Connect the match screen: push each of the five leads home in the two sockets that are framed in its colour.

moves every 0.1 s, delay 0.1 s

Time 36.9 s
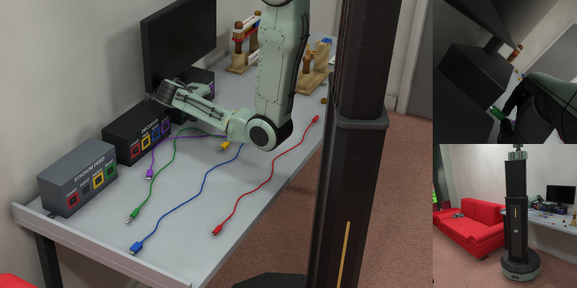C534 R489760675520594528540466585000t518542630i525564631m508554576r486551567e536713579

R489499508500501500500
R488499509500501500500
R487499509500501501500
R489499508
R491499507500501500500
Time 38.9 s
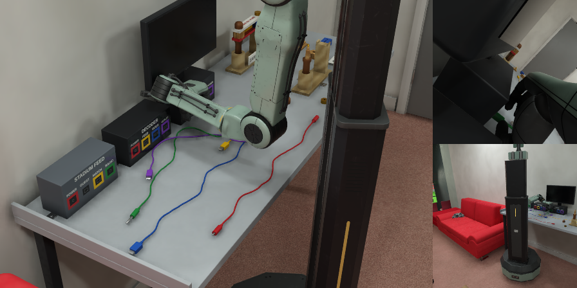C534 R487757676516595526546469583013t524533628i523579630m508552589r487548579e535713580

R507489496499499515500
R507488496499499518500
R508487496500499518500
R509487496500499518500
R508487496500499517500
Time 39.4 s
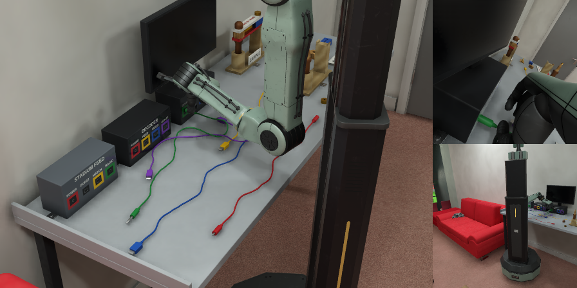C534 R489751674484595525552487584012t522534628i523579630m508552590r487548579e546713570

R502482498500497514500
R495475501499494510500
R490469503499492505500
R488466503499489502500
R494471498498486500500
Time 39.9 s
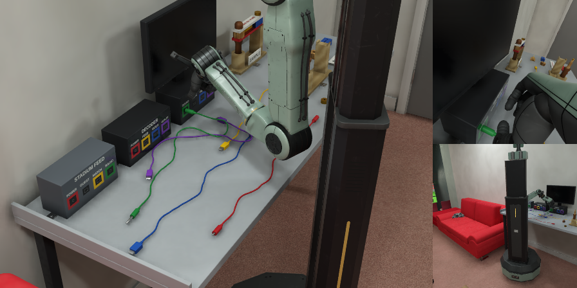C534 R486736674465592520542496591012t522534628i523579630m508552590r487548579e547713568

R502480492498485500500
R512493486498485500500
R520504482499486500500
R526517478499488500500
R528524477499490500500
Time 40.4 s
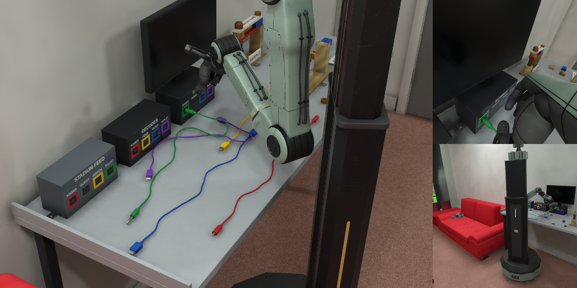C534 R493734665462592507516499599012t522534628i523579630m508552590r487548579e549711557

R525522481499492501500
R518517487499495500500
R510510493
R503503498500499500500
hold
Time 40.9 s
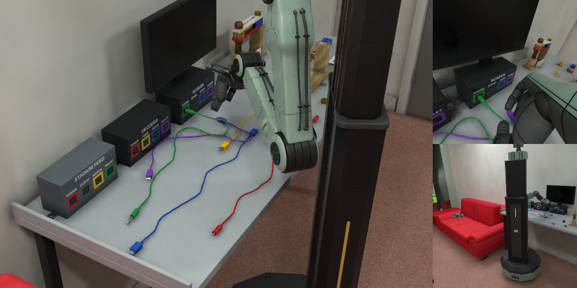C534 R501742658461592503507500600012t522534628i523579630m508552590r487548579e549708545

hold
hold
B500500497
B500500491
B500500483
B501500476
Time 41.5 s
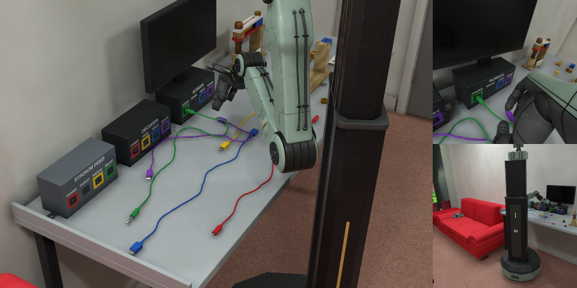C534 R503742660461592504510500600012t522534628i523579630m508552590r487548579e548708545

B501500471
B501500465
B501500460
R501500501 B501500454
R501500501500501500500 B501500450
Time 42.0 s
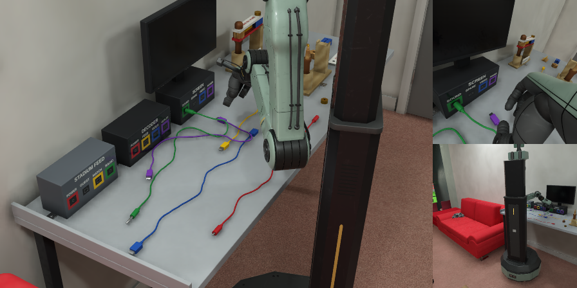C534 R516742667462592509524500597012t522534628i523579630m508552590r487548579e543708548

B502500446
B502500442
B502500438
B502500436
B502500435
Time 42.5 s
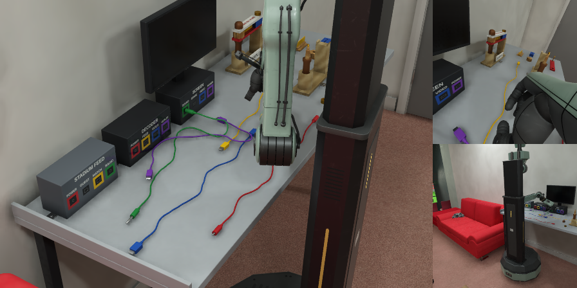C534 R537742675465592518546500589012t522534628i523579630m508552590r487548579e537708552

B502500433
B502500433
B501500433
B501500434
B502500435
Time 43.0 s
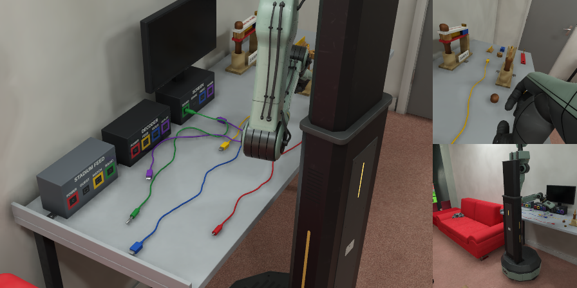C534 R563742678471592526567500574012t522534628i523579630m508552590r487548579e531708559

B502500437
B502500440
B502500444
B502500447
B501500452
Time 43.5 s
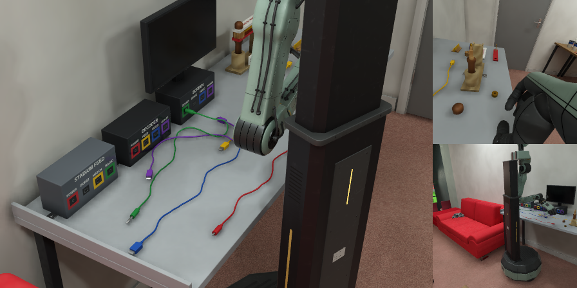C534 R585742675478592532582500557012t522534628i523579630m508552590r487548579e527708567

B501500457
B501500462
B501500467
R499500500 B501500473
B501500480
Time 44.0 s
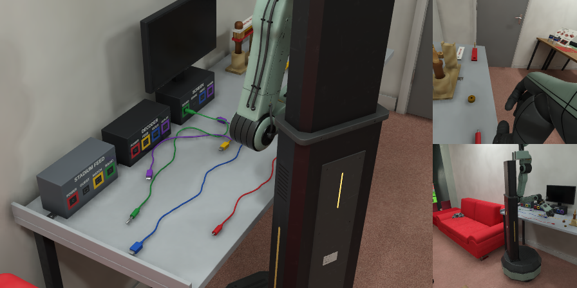C534 R598742670482592535590500545012t522534628i523579630m508552590r487548579e525708571

B500500486
B500500493
R500500500 B497500501
B489500513
B477499528
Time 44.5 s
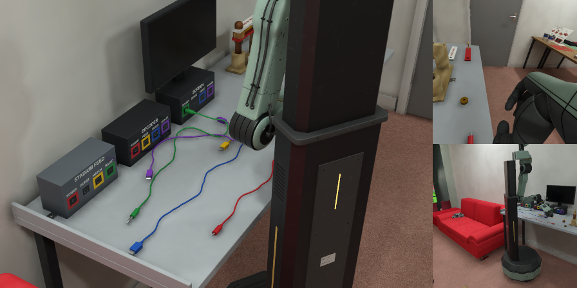C534 R600742669483592535590500543012t522534628i523579630m508552590r487548579e526708570

R500499498500499500500 B465499541
B457498548
B452498554
B451497556
B453498553
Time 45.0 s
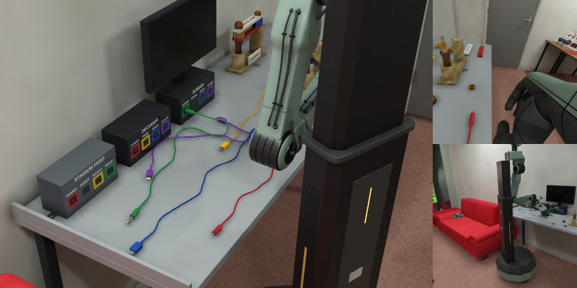C534 R594742654477592531580500560012t522534628i523579630m508552590r487548579e540708544

B459498545
B467499537
B478499525
B490499511
R499501502
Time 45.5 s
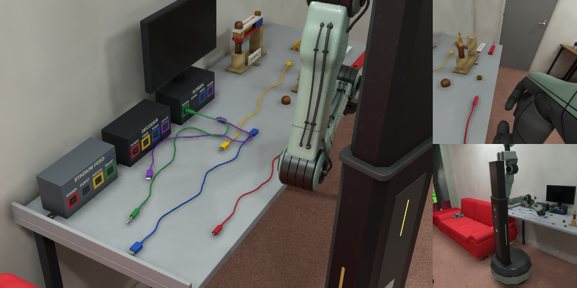C534 R592742644473592528572500569012t522534628i523579630m508552590r487548579e552708528

hold
hold
hold
R494498502500496499500t500499500i500501500 B500500500
R486497507500492498500
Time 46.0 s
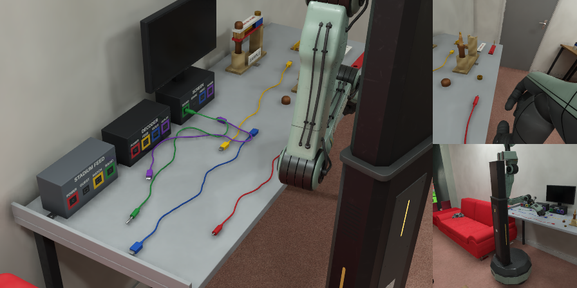C534 R591741645473592527570500571012t522534628i523579630m508552590r487548579e552708529

R478497512501487497500
R472496514501483496500
R470495514501482496500
R469494515501482496500
R469494515501482496500
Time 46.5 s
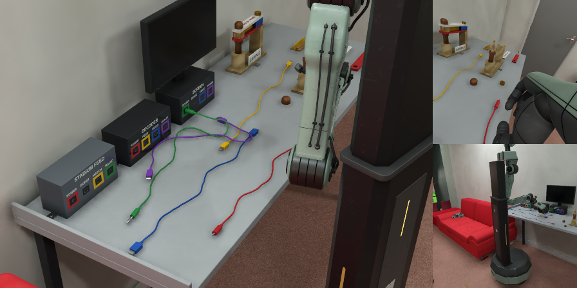C534 R576739652473594520546494589013t522533628i523579630m508552590r487548579e558710532

R469494516501481497500
R469495515501481497500
R470495515501482496500
R470494515501482496500
R469494515501482497500
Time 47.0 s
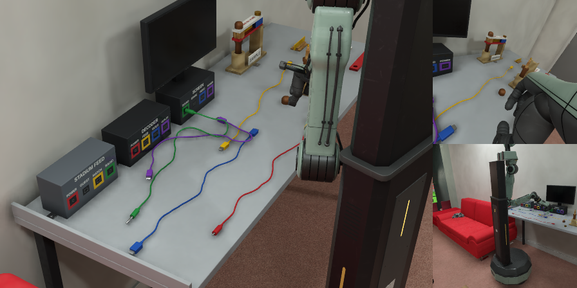C534 R559736661475596512512490599013t522533628i523579630m508552590r487548579e564712542

R467496511501482497500
R465497505501481496500
R462499496501481496500
R459501487501482497500
R456503480501482497500
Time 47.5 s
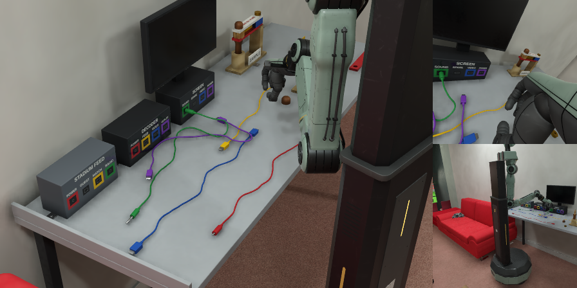C534 R536736660481598505473489596013t522533628i523580630m508553590r487548579e566713549

R454504476501482496500
R453505474500482496500
R453505474500481497500
R454505474500481497500
R454505474500482497500
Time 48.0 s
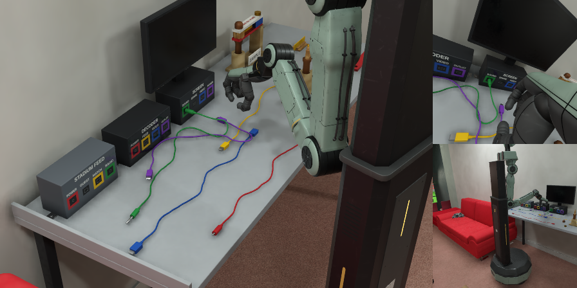C534 R513738647488599501444492582013t522533628i523580630m508553590r487548579e569713548

R453505474501482497500
R453505474501482497500
R454504473500482497500
R455505472500483497500
R460507468500486498500
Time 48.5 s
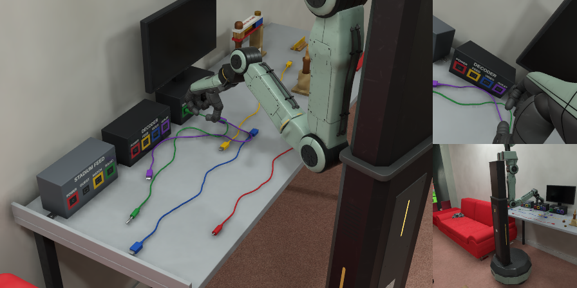C534 R486741631496600500418497556013t522533628i523580630m508553590r487548579e568713555

R465508463500489498500
R471509458499493499500
R475510455499496500500
R477512453500497500500
R477512453500497500500
